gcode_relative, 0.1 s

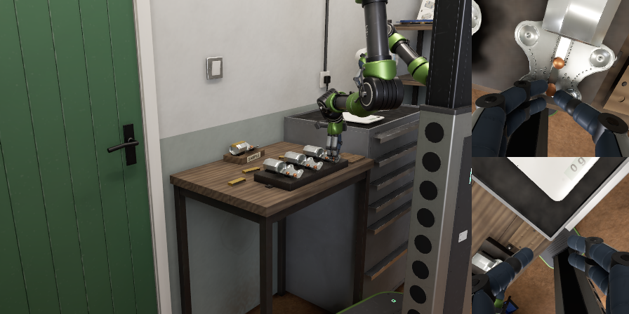R 409 -197 285, 0 0 -100, -52 -85 0, 39, tips 0 -29 145, 12 28 146, -12 28 146. L 323 78 59, 0 0 -100, 40 -91 0, 7, tips 0 12 145, 12 -11 146, -12 -11 146. Base. Camera -891 1354 558, 80 -53 -28, -56 -83 -2

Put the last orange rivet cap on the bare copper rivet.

T1 G91 G1 X0.0 Y0.0 Z0.0 A0.0 B0.0 C0.0 S39.1
T2 G91 G1 X-0.1 Y0.0 Z-0.8 A0.0 B0.0 C0.0 S5.1
